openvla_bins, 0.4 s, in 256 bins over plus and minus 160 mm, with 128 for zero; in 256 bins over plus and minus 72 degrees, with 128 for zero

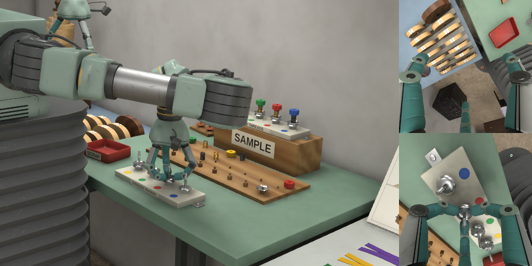R -74 107 1415, -4 95 30, -95 -13 29, 24, tips 0 -21 132, 16 8 132, -18 8 132. L -356 -236 1709, -4 95 30, 67 25 -70, 142, tips 0 82 147, 71 -41 147, -71 -41 147. Base. Camera 559, 4 -95 -30

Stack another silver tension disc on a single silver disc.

128 124 127 128 128 128 52 128 121 131 135 133 132 120 133 132 128 128 128 128 128 128 255 128 128 128 128 128 128 128 128 128 128 128 128
